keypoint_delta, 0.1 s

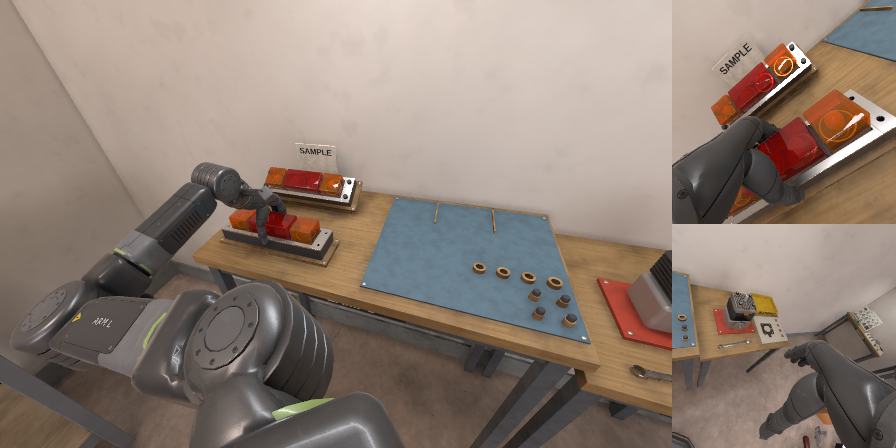R 396 149 2, 0 100 0, 93 0 36, 96, tips 15 -12 123, 21 106 124, 4 106 125, -13 107 122, -28 104 102. L -197 440 574, 3 100 0, -39 1 -92, 81, tips 15 -1 125, 21 -98 126, 4 -97 126, -12 -97 122, -27 -94 108. Base. Head 69 36. Camera 486, -4 60 80, 100 7 0

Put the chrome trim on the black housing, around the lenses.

R500500500 L500500500502500504498500496t500500500i500502501m500499500r500500500l499497499 B500500500
